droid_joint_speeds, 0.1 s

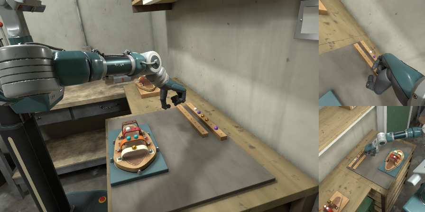R joints 112 45 -114 98 92 -45 20, 602 -100 93, 0 -1 -100, 82 57 0, 9, tips 18 30 106, 18 64 108, 6 43 74, -10 40 66, -21 39 59. Torso joints 613. Base. Camera 559 -780 415, -1 91 -41, 100 -2 -8

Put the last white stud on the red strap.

[-0.32, -0.67, 0.13, -0.86, 0.26, 0.07, -0.29, 0.91, 0.000, 0.000, 0.000, 0.000, 0.000, 0.000, 0.000, 0.000, 0.000, 0.000, 0.000, 0.000, 0.000, 0.000, 0.000, 0.003, 0.000, 0.000, 0.00]
